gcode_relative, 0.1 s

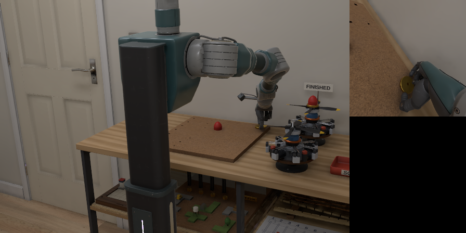R 733 -51 18, 0 -1 -100, 91 41 -1, 33, tips 15 13 109, 15 80 110, 6 44 74, -10 40 66, -21 39 59. Base. Camera -1102 -711 695, 82 49 -30, 50 -86 -5

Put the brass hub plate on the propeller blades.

G91 G1 X-0.9 Y-0.1 Z-1.6
